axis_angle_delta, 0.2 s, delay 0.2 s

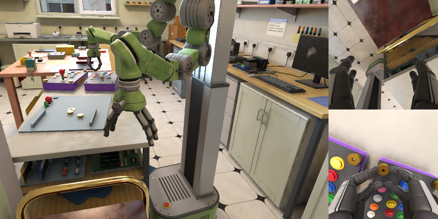R 443 -628 77, 0 0 -100, -100 -9 0, 19, tips 18 -17 146, 18 18 146, -18 6 142, -18 -6 142. L 417 461 139, 0 0 -100, 79 -62 0, 126, tips 18 74 147, 18 -74 147, -18 -74 147, -18 74 147. Base. Camera 536 1050 494, -33 -85 -41, -94 34 3

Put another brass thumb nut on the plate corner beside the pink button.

right position: -0.1 0.1 -0.5; gripper: 0.4; thumb: 0.0 1.6 -0.6; index: 0.0 -2.3 -0.9; middle: 0.0 -0.9 -0.4; ring: 0.0 0.9 -0.4
left position: 0.0 0.0 0.0; rotation: -0.97 0.23 -0.02 0.1
base: 0.0 0.0 0.0
